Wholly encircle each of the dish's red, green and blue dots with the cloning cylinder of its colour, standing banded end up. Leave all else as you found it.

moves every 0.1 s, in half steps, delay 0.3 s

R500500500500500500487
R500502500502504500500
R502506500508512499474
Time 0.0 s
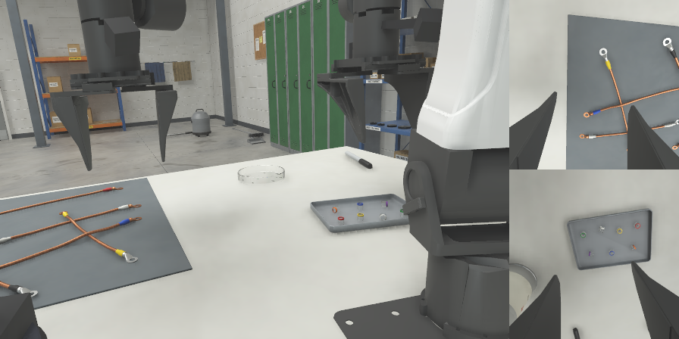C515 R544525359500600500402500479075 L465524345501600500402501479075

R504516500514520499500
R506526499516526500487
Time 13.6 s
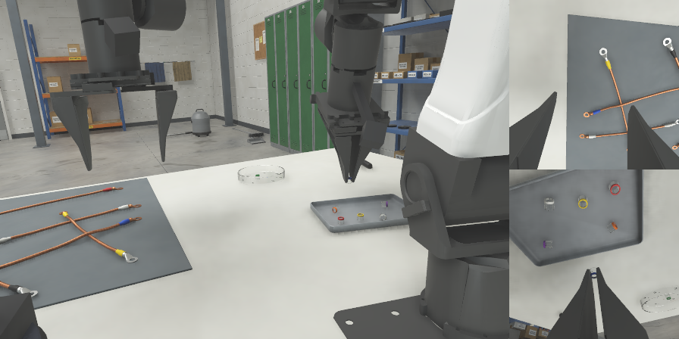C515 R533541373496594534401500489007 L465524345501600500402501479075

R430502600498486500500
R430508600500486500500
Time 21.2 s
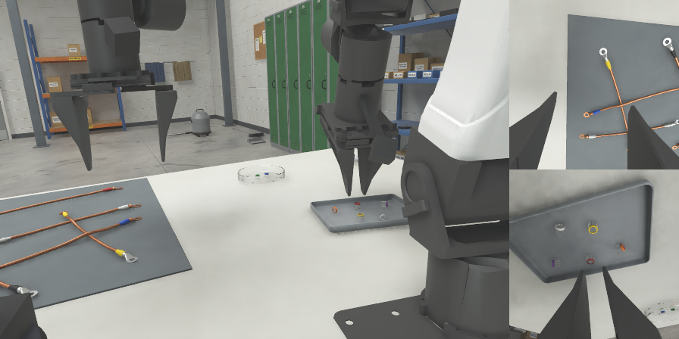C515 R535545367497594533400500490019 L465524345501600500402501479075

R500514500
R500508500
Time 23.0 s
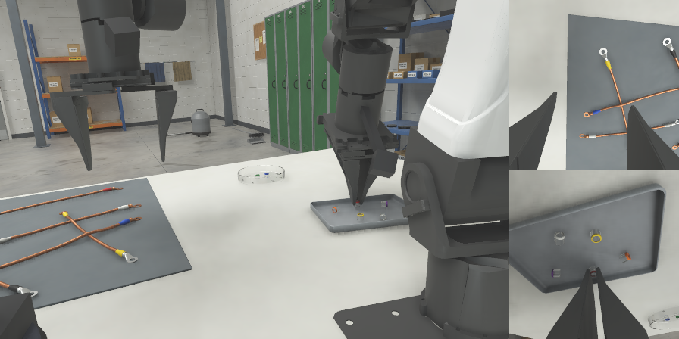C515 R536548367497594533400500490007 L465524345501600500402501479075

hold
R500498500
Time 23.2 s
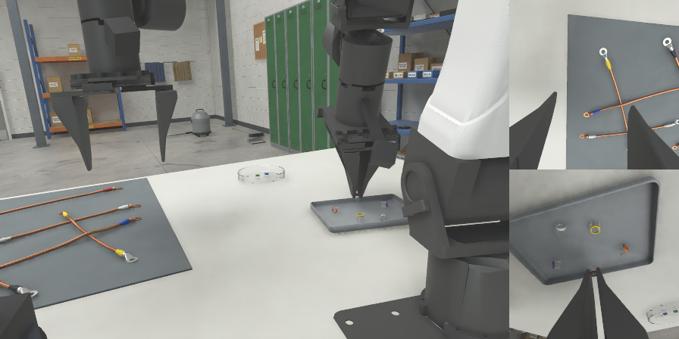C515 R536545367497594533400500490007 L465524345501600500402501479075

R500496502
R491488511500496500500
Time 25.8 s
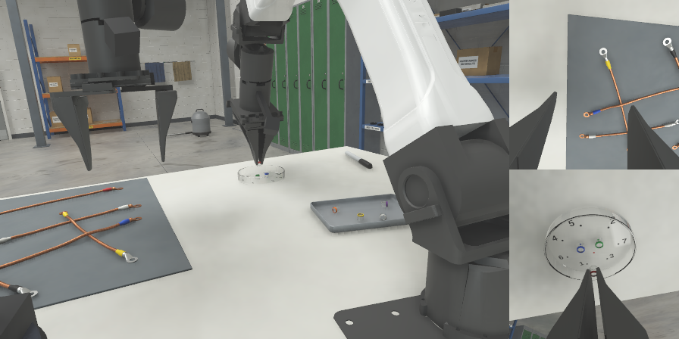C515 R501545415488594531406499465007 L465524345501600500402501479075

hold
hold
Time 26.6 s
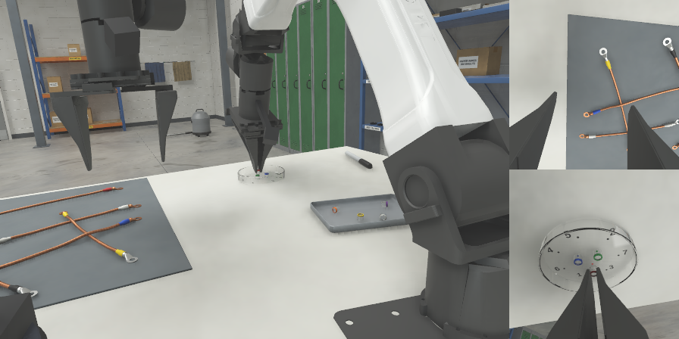C515 R501548415488594531406499465007 L465524345501600500402501479075

R498508498
hold
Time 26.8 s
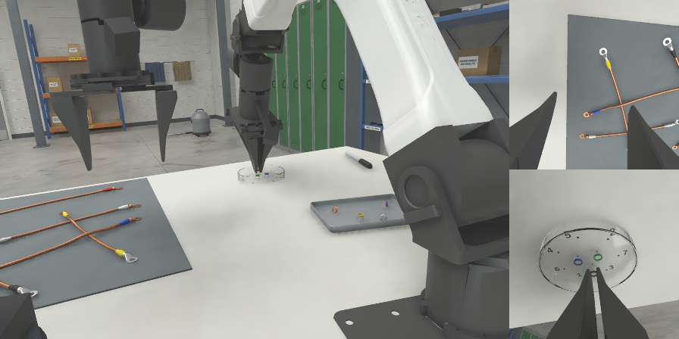C515 R501548415488594531406499465007 L465524345501600500402501479075

R500506500
hold
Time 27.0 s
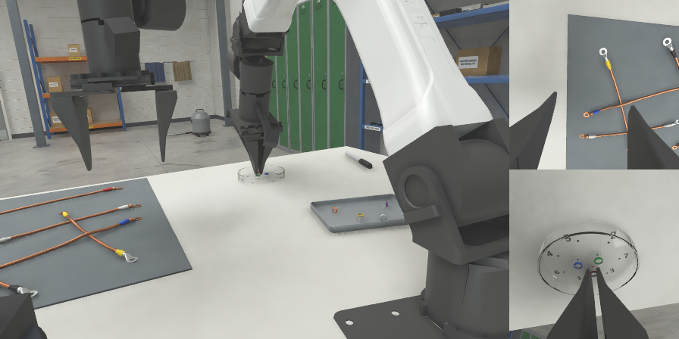C515 R501549415488594531406499465007 L465524345501600500402501479075

hold
R500500500
hold
hold
hold
R500500500
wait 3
R500500500500500500509
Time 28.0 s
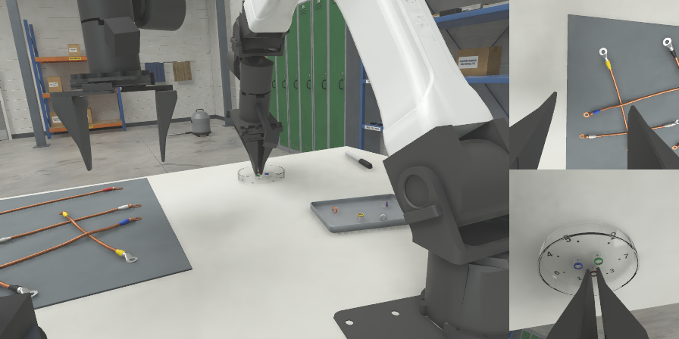C515 R501549415488594531406499465007 L465524345501600500402501479075

hold
hold
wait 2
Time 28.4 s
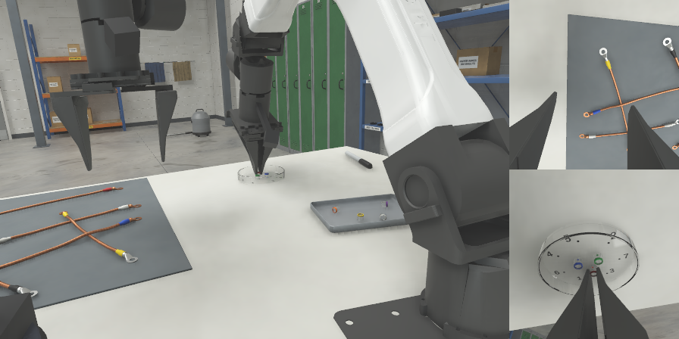C515 R502549415488594531406499465016 L465524345501600500402501479075

hold
R500490500
R500476498500500500520
R503456490
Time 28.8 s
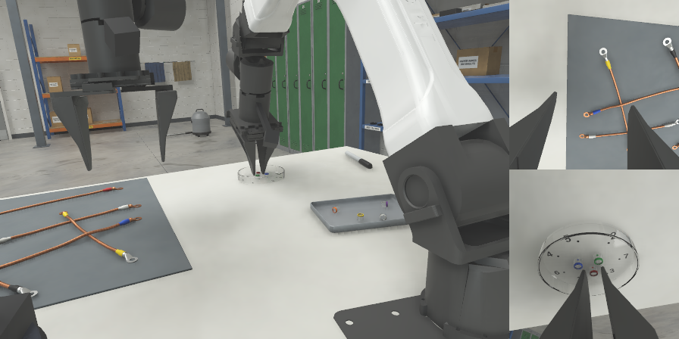C515 R501549415488594531406499465016 L465524345501600500402501479075

R508440479500500500530
R512434461
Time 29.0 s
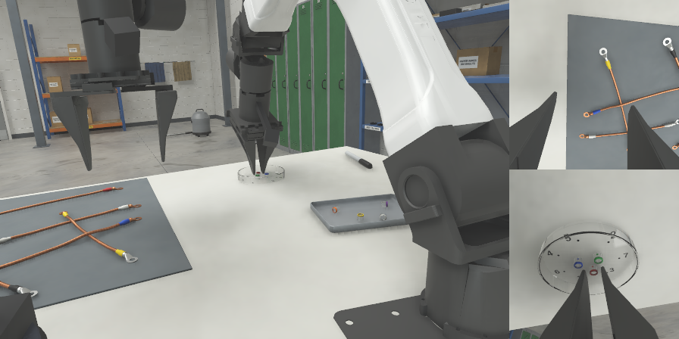C515 R502548415488594531406499465017 L465524345501600500402501479075

R517434447500500500518
R519446446
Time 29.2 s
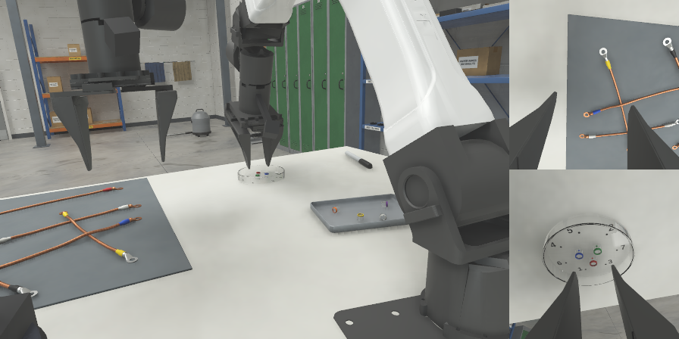C515 R502544414488594531406499465047 L465524345501600500402501479075

R519460450
R512476463
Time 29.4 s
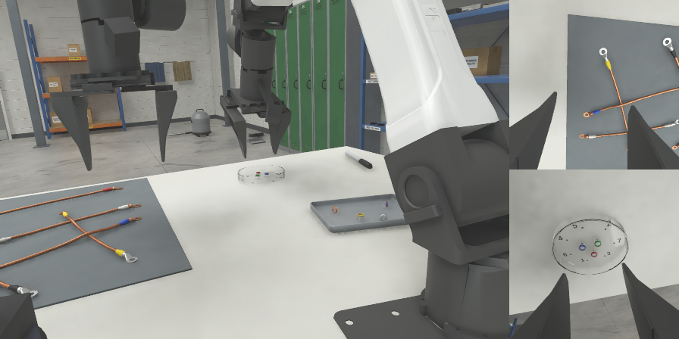C515 R503537410488594531406499465068 L465524345501600500402501479075

R509486475
R505494486
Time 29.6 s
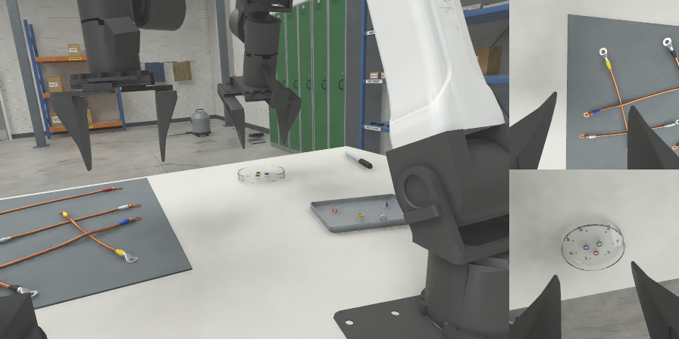C515 R505533405488594532406499465074 L465524345501600500402501479075

hold
hold
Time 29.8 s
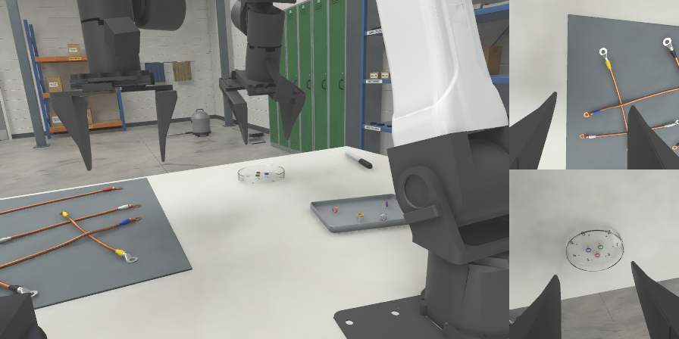C515 R506531402488594531406499465074 L465524345501600500402501479075

hold
hold
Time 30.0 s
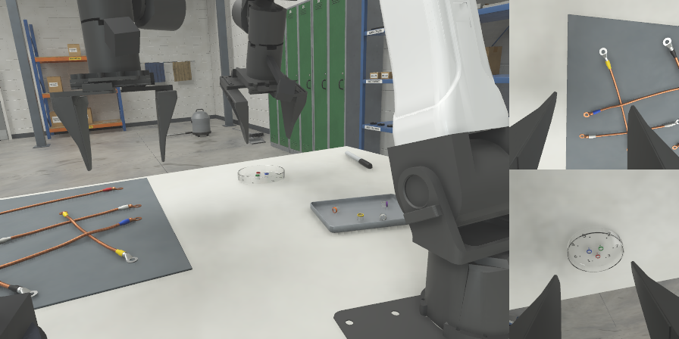C515 R506530401488594531406499465074 L465524345501600500402501479075

hold
hold
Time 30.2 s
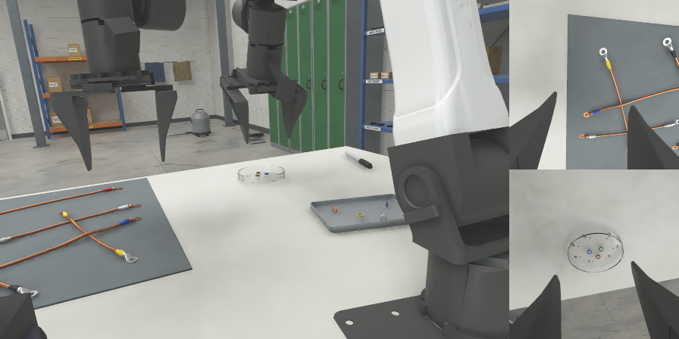C515 R506530401488594531406499465074 L465524345501600500402501479075

hold
hold
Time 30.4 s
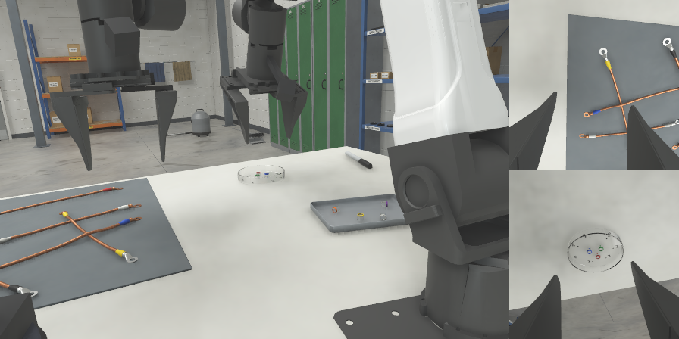C515 R506530401488594531406499465074 L465524345501600500402501479075

hold
hold
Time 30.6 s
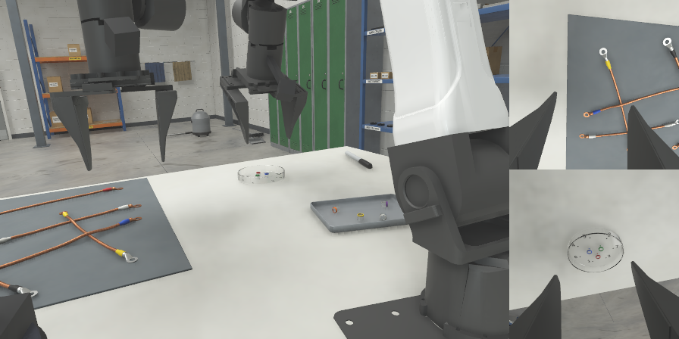C515 R506530401488594531406499465074 L465524345501600500402501479075

hold
hold
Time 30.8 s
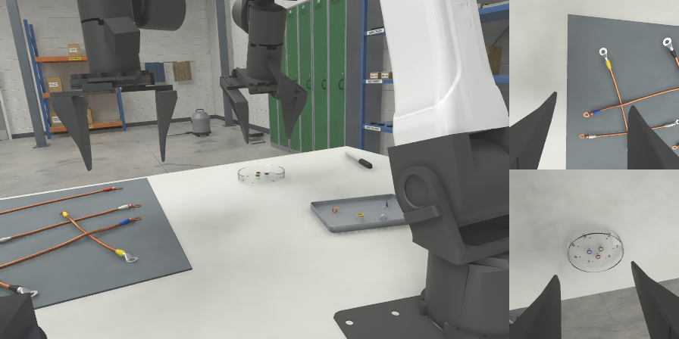C515 R506530401488594531406499465074 L465524345501600500402501479075

done
